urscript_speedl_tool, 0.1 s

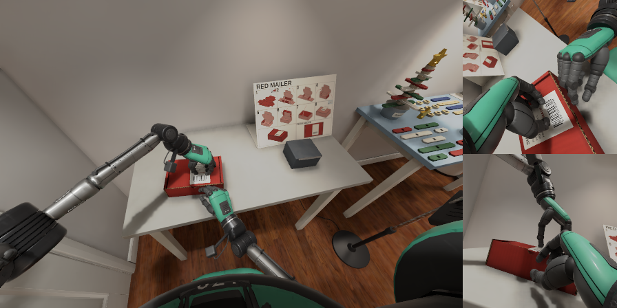R -106 563 295, -66 50 56, -7 -79 61, 6, tips 15 32 124, 15 62 126, 6 43 74, -10 40 66, -22 39 59. L -111 523 370, -14 99 5, -98 -13 -16, 26, tips 15 -28 124, 21 -68 125, 4 -69 126, -13 -67 122, -28 -68 109. Base. Head -8 46. Camera 606, 0 75 66, 100 -1 0

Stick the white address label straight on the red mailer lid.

speedl(in_tool([0.000, 0.000, 0.000, 0.00, 0.00, 0.00]), a=5) # right
rq_move(239) # right
set_thumb([0.000, 0.000, 0.000]) # right
set_index([0.000, 0.000, 0.000]) # right
set_middle([0.000, 0.000, 0.000]) # right
set_ring([0.000, 0.000, 0.000]) # right
set_little([0.000, 0.000, 0.000]) # right
speedl(in_tool([0.074, 0.002, 0.002, -0.01, -0.07, -0.02]), a=5) # left
rq_move(181) # left
set_thumb([0.000, 0.000, 0.000]) # left
set_index([0.000, 0.000, 0.000]) # left
set_middle([0.000, 0.000, 0.000]) # left
set_ring([0.000, 0.000, 0.000]) # left
set_little([0.000, 0.000, 0.000]) # left
set_base([0.000, 0.000, 0.00])
set_head([0.00, 0.00])
